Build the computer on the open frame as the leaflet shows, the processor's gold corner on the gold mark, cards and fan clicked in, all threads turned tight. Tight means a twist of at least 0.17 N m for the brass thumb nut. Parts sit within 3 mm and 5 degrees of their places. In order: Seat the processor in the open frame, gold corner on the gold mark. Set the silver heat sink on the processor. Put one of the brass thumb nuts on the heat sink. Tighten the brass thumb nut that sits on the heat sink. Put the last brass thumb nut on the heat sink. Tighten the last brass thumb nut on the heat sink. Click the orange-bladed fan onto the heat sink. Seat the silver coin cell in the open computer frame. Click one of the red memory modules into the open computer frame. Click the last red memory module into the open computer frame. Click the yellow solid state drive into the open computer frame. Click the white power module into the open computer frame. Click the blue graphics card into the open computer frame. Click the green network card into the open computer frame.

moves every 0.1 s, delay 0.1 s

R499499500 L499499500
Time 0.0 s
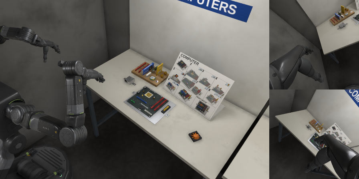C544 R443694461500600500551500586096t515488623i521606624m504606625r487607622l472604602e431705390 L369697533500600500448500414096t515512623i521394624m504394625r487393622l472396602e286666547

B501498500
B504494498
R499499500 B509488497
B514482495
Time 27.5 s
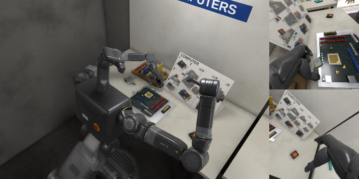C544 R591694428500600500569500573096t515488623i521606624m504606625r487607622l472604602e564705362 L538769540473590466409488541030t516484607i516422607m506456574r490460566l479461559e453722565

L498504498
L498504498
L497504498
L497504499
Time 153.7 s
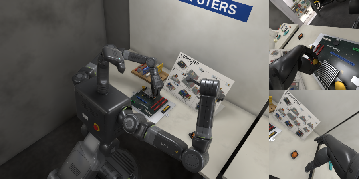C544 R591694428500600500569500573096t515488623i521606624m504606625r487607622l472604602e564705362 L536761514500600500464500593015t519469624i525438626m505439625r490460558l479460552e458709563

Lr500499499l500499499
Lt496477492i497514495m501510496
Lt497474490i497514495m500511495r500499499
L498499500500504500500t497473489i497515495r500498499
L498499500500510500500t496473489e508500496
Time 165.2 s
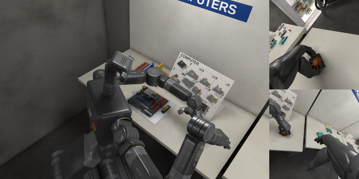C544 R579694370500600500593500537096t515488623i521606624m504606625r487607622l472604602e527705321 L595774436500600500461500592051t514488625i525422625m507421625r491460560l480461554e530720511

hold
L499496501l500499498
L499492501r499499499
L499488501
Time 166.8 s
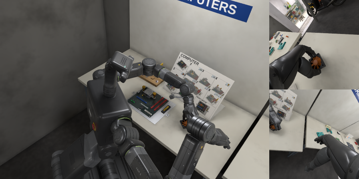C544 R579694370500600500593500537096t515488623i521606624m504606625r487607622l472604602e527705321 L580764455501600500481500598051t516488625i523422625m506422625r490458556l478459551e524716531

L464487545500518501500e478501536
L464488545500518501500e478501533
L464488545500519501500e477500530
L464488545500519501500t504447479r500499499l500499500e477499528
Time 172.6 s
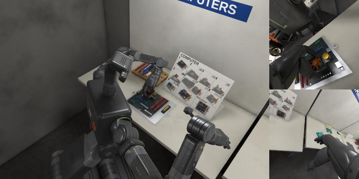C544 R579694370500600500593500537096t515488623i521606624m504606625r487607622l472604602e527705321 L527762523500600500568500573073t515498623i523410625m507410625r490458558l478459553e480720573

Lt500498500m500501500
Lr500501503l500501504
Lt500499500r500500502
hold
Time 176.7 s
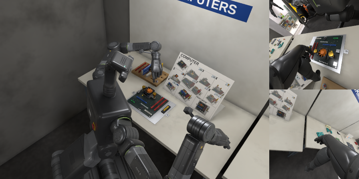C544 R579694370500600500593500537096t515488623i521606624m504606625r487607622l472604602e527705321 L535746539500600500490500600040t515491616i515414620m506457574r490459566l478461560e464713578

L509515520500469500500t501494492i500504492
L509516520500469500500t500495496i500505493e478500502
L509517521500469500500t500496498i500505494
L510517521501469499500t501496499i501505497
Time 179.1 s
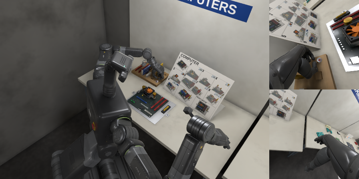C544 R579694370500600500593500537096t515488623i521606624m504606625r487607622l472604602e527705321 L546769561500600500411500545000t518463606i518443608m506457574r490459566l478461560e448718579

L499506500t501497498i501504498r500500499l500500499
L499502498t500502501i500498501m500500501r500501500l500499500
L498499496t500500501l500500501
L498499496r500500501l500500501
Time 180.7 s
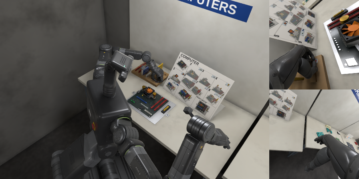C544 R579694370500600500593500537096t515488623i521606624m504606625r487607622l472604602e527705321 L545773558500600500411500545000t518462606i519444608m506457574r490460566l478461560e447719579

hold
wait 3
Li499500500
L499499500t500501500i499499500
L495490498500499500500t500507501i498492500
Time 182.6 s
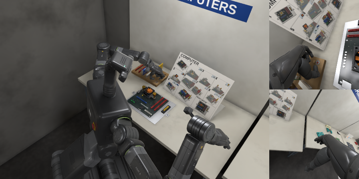C544 R579694370500600500593500537096t515488623i521606624m504606625r487607622l472604602e527705321 L543766556500600500400500495019t517477607i517429608m506457574r490460566l478461560e444716579

hold
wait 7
L500501501
L500502502
L500503503
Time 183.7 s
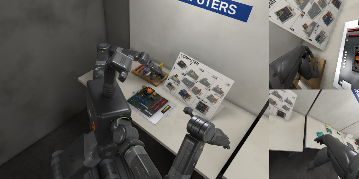C544 R579694370500600500593500537096t515488623i521606624m504606625r487607622l472604602e527705321 L543767557500600500400500495019t517477607i517429608m506457574r490460566l478461560e444716579

L500503502
L500504501
L500504500
L500504500
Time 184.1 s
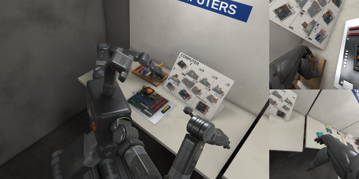C544 R579694370500600500593500537096t515488623i521606624m504606625r487607622l472604602e527705321 L544768557500600500400500495019t517477607i517429608m506457574r490460566l478461560e444716579

L500504500
L500505500
L499505500
L499504501
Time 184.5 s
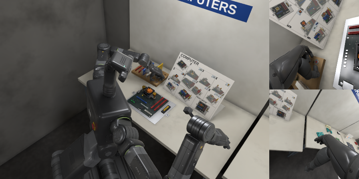C544 R579694370500600500593500537096t515488623i521606624m504606625r487607622l472604602e527705321 L544770557500600500400500495019t517477607i517429608m506457574r490460566l478461560e444717579

L499504501
L500504500
L500503500
L500502500
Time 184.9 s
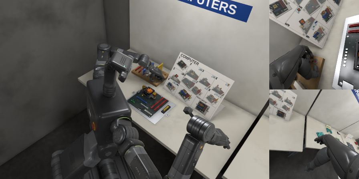C544 R579694370500600500593500537096t515488623i521606624m504606625r487607622l472604602e527705321 L544772557500600500400500495019t517477607i517429608m506457574r490460566l478461560e444717579

L499502500
L499502500
L500502500
L500503501
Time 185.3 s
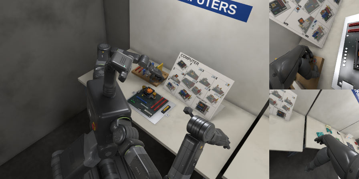C544 R579694370500600500593500537096t515488623i521606624m504606625r487607622l472604602e527705321 L543773557500600500400500495019t517477607i517429608m506457574r490460566l478461560e444717579

L500503500
L499503500
L499499500
hold
hold
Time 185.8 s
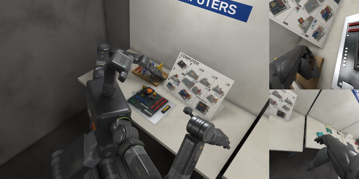C544 R579694370500600500593500537096t515488623i521606624m504606625r487607622l472604602e527705321 L543774557500600500400500495019t517477606i517429607m506457574r490460566l478461560e444717579

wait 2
L500500501
Lt501495500i501505500
hold
Li500505500
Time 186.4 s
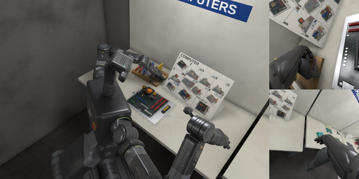C544 R579694370500600500593500537096t515488623i521606624m504606625r487607622l472604602e527705321 L544774557500600500400500495015t517474607i517432608m506457574r490460566l478461560e444717579

Lt500498500i500505500
Li501505500
Lt500498500i501505500
Lt500497500i500505500
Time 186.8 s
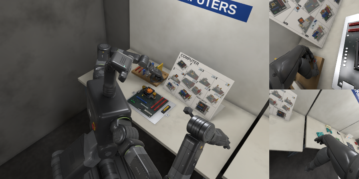C544 R579694370500600500593500537096t515488623i521606624m504606625r487607622l472604602e527705321 L544774557500600500400500495009t517471607i518438608m506457574r490460566l478461560e444717579

Lt500496500i500505500
L499500500t500501500i500501500
Lt500498498i500503498m500500499r500500498l500500498
Lt501497498i501503498m500500497r500500497l501500497
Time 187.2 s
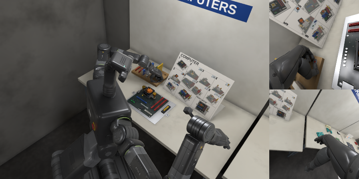C544 R579694370500600500593500537096t515488623i521606624m504606625r487607622l472604602e527705321 L544773557500600500400500495007t517470607i518440608m506457574r490460566l478461560e444717579

L500501501t501495498i501504498m500500497r500500497
Lt500496498m500500497r500500497l501499497
Lm500500497r500500497
Lm500500497r500500497l500500498
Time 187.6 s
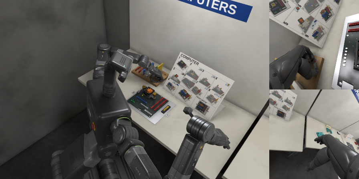C544 R579694370500600500593500537096t515488623i521606624m504606625r487607622l472604602e527705321 L543774557500600500400500495006t518469607i518439608m506457570r490460562l479460556e444717579

Lm500500497r500500497l500500498
hold
Lt500497498m500500497r500499498l500499498
hold
L500499501
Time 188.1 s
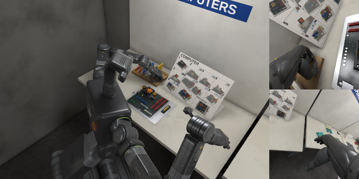C544 R579694370500600500593500537096t515488623i521606624m504606625r487607622l472604602e527705321 L543774557500600500400500495006t518469607i518439608m506457566r490460559l479460553e444717579

L500497500m500499499r499499499l500499499
L500493500t500498498
L500489500t500500499i501504498m500499501r500499500l500500501
L500488500m500500502r500500502
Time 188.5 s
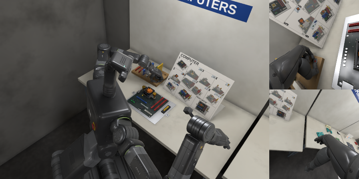C544 R579694370500600500593500537096t515488623i521606624m504606625r487607622l472604602e527705321 L544773557500600500400500495006t518468606i518439608m506456564r490459558l478459552e444717579

L500492500m500500503l501501502
Li500503499
hold
hold
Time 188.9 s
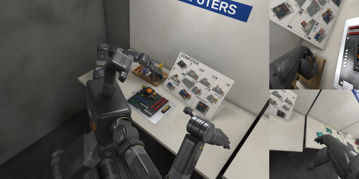C544 R579694370500600500593500537096t515488623i521606624m504606625r487607622l472604602e527705321 L544769557500600500400500495006t518469606i519440608m506456567r490459560l479459554e444717579

L493492491500506500500
L487484481500513500500
L482478473500520500500
L480478470500524500500
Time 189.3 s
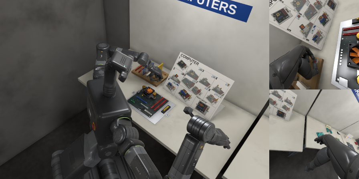C544 R579694370500600500593500537096t515488623i521606624m504606625r487607622l472604602e527705321 L541767553500600500400500504006t518469606i518440608m506456567r490459560l479460554e442716579

L480478468499526500500
L481480469499526501500
L482482470499526501500t500498499i501504498
L482484470500526500500t500497499m500500499
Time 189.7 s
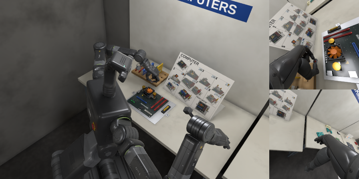C544 R579694370500600500593500537096t515488623i521606624m504606625r487607622l472604602e527705321 L533758541500600500407500538006t518469606i518440608m506456567r490459560l479460554e439714579

L483486471500526500500i501505498r500499499l500500499
L483487471499526500500m500500498
L484490470499526501500
L485492469499526501500r500500499e515496502
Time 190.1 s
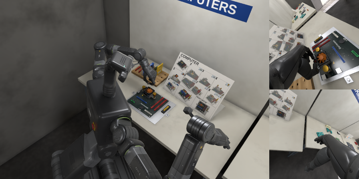C544 R579694370500600500593500537096t515488623i521606624m504606625r487607622l472604602e527705321 L526752528500600500428500569006t518469607i519440608m506456566r490458559l478459553e441714579

L485496468500526500500l500499499
L486499468500526500500i500504498
L487506467499526501500t499499499m500500501l501500500
L490513467499526501500r500500501l501501501
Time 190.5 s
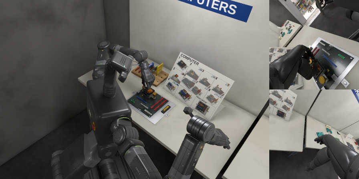C544 R579694370500600500593500537096t515488623i521606624m504606625r487607622l472604602e527705321 L520750515500600500458500591006t518469607i518440608m506456565r490458558l478459553e448713580

L492520468499526500500m500500502r500500502l501501502
L493524468500526500500
L494528469500525500500
L494529470500524500500e539513490
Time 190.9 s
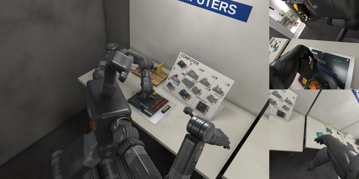C544 R579694370500600500593500537096t515488623i521606624m504606625r487607622l472604602e527705321 L517758501500600500494500600006t517469607i518440608m506456567r490458560l479460554e463716578

L495528478499519500500e529512491
L497523486499512500500
L498514495500506500500
L499505499500502499500
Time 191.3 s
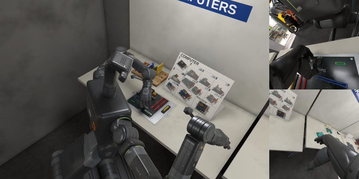C544 R579695370500600500593500537096t515488623i521606624m504606625r487607622l472604602e527705321 L515769492499600500521500598006t517469607i518440608m506456567r490458560l479460555e475722575

hold
hold
hold
hold
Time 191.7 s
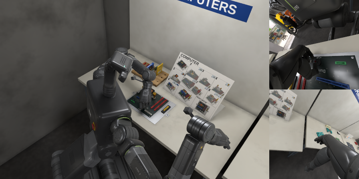C544 R579694370500600500593500537096t515488623i521606624m504606625r487607622l472604602e527705321 L515770491500600500523500597006t517469607i518440608m506456567r490458560l479460555e476722574

L499499501
hold
L500499501
L500499501
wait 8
L499501501
L498502501
L497502502
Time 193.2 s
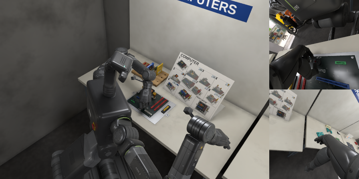C544 R579694370500600500593500537096t515488623i521606624m504606625r487607622l472604602e527705321 L515771491500600500523500597006t517469607i518440608m506456567r490458560l479460555e476722575

L498502502
L499502501
L499503500
L499503500
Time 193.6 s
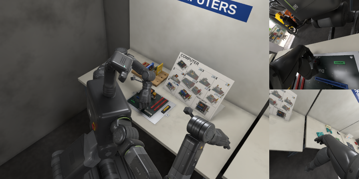C544 R579694370500600500593500537096t515488623i521606624m504606625r487607622l472604602e527705321 L514772492500600500523500597006t517469607i518440608m506456567r490458560l479460555e475723575

L499502501
L500502501
L500502501
L499503500
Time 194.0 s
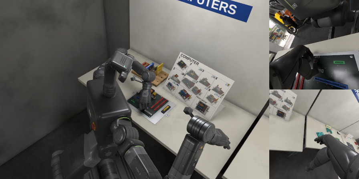C544 R579694370500600500593500537096t515488623i521606624m504606625r487607622l472604602e527705321 L514773492500600500523500597006t517469607i518440608m506456567r490458560l479460555e475724575

hold
L499501501
hold
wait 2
Li500502499
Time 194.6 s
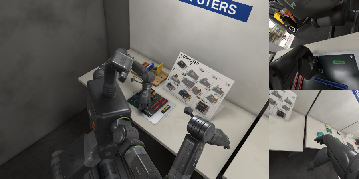C544 R579694370500600500593500537096t515488623i521606624m504606625r487607622l472604602e527705321 L514774492500600500523500597006t517469607i518440608m506456567r490458560l479460555e475724575

Lt500499500i500501500
Lt500501500i500499500
Lt500502500i500498500
Lt500504500i499495500m500500501r500500501
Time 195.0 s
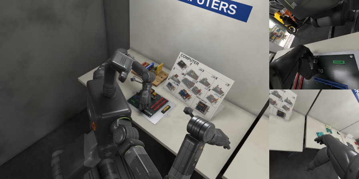C544 R579694370500600500593500537096t515488623i521606624m504606625r487607622l472604602e527705321 L514774492500600500523500597006t517469607i518440608m506456567r490458560l479460555e475724575

Lt500506500i499492500m500501503r500501503l500500502
Lt500503499i499494499m500501505r500502503l500502503
Lm500500505r500502503
Lr500500502l500500502
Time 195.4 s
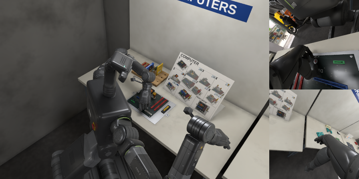C544 R579694370500600500593500537096t515488623i521606624m504606625r487607622l472604602e527705321 L514774492500600500523500597015t517475607i517432608m506457571r490459563l479461556e475724575

Lr500500502l500500502
Lm500500501
Lr500500501l500500501
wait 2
L499496501
L498493502t500497500i500503500
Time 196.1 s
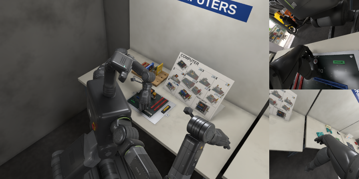C544 R579694370500600500593500537096t515488623i521606624m504606625r487607622l472604602e527705321 L514774492500600500523500597015t517474606i517432607m506457574r490460566l478461559e475724575

Lt500495500i500505500
hold
Li500505500
Li500505500
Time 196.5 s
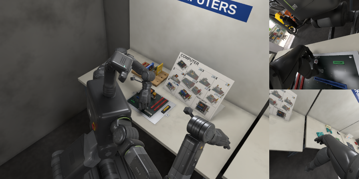C544 R579694370500600500593500537096t515488623i521606624m504606625r487607622l472604602e527705321 L514772492500600500523500597009t517470606i518435608m506457574r490460566l478461559e475723575

Lt500499500i500505500
Lt500498500i500505500
Lt500497500i500504500
Lt500496500
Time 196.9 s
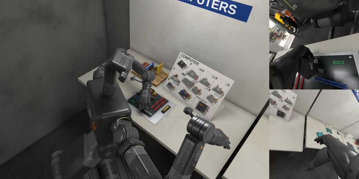C544 R579694370500600500593500537096t515488623i521606624m504606625r487607622l472604602e527705321 L514772492500600500523500597004t517468606i518441608m506457574r490460566l478461559e475723575

Li500501500
Lt500497500
Lt500500499i500503499
Lt501495497i501507496m500500498r500500498l501499498
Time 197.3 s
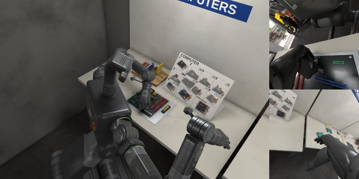C544 R579694370500600500593500537096t515488623i521606624m504606625r487607622l472604602e527705321 L514772492500600500523500597000t517464606i518443608m506457574r490460566l478461559e475723575

Lt500501500i500501500m500500501r500500501l501500500
Lt501496498i501503498m500500499r500500499l500500499
L500501501t500500502i499497502m500500501r500500501l500500501
L500503501
L499504500
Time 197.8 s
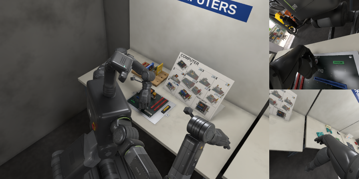C544 R579694370500600500593500537096t515488623i521606624m504606625r487607622l472604602e527705321 L514772492500600500523500597000t518461605i519447606m506457573r490460565l479461559e475724575

L499503500
Li500499500
hold
hold
L500501502t500501500
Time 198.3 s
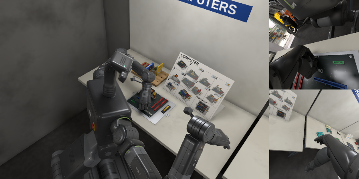C544 R579694370500600500593500537096t515488623i521606624m504606625r487607622l472604602e527705321 L514774492500600500523500597000t518462606i519444608m506457574r490460566l479461559e475724575

L501502503
L499502503
Li499499501
L496501501
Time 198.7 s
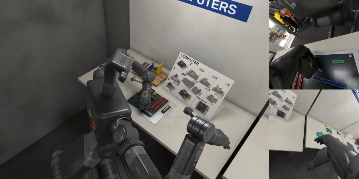C544 R579694369500600500593500537096t515488623i521606624m504606625r487607622l472604602e527705321 L514774492500600500523500597000t518462606i519444607m506457574r490460566l479461559e474724575

L496501500t499501501
L497502499i499498502
L499502498t500501501
L500502498
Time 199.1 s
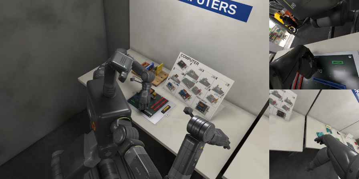C544 R579694370500600500593500537096t515488623i521606624m504606625r487607622l472604602e527705321 L514774492500600500523500597000t517462606i519445607m506457574r490460566l479461559e474724575

L501502499i499497502
L502501500
L502501501
L502501502
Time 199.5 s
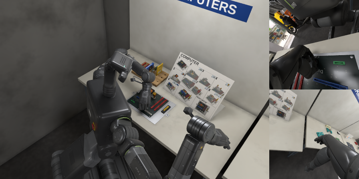C544 R579694370500600500593500537096t515488623i521606624m504606625r487607622l472604602e527705321 L514774491500600500523500597000t517462606i519444607m506457574r490460566l479461559e475724575

L501501504t500501501i499498502
L500501504
L499502504
L498502502
